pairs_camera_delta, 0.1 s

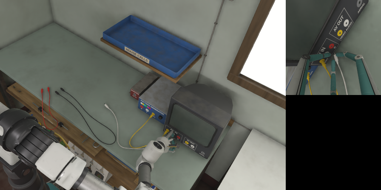R 157 244 1492, 38 -4 92, -41 89 21, 22, tips 0 -18 200, 15 9 199, -15 9 200. Base. Camera 1283, 8 -66 -74

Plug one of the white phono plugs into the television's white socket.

position x=-1 y=+5 z=+11 grip=+1 thumb thumb_x=+0 thumb_y=+0 thumb_z=+0 index index_x=+0 index_y=+1 index_z=+0 middle middle_x=+0 middle_y=+0 middle_z=+0 | base forward=+0 left=+0 turn_left=+0.0
